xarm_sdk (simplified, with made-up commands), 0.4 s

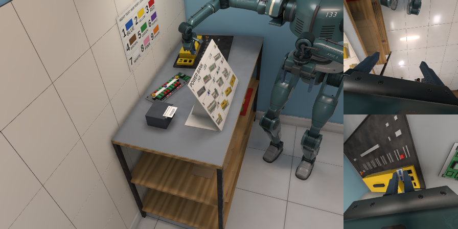R 278 -624 109, -37 -11 -92, 89 26 -39, 15. L 411 67 223, 0 0 -100, 0 100 0, 110. Base. Camera 1459 401 1044, -49 -55 -68, -66 74 -13
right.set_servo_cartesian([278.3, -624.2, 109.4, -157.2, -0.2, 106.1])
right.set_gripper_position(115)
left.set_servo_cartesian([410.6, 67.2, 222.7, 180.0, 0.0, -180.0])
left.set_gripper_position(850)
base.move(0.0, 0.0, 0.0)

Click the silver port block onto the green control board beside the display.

right.set_servo_cartesian([377.0, -587.6, 105.7, -171.1, -0.4, 149.4])
right.set_gripper_position(69)
left.set_servo_cartesian([410.7, 67.1, 222.7, 180.0, 0.0, -180.0])
